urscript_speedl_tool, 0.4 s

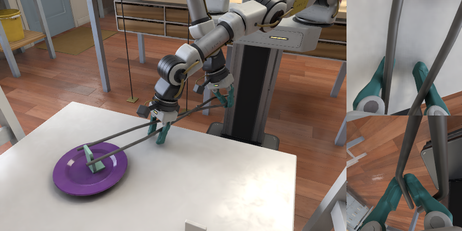R 172 462 719, 39 90 -20, -71 43 55, 0. L -51 476 579, -25 96 -15, -60 -3 80, 27. Camera 1227, 0 58 82, 100 1 0

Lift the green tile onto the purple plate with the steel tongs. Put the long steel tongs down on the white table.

speedl(in_tool([-0.014, -0.023, -0.039, 0.00, 0.00, 0.00]), a=5) # right
rq_move(255) # right
speedl(in_tool([0.002, 0.002, -0.047, 0.00, 0.00, 0.00]), a=5) # left
rq_move(161) # left
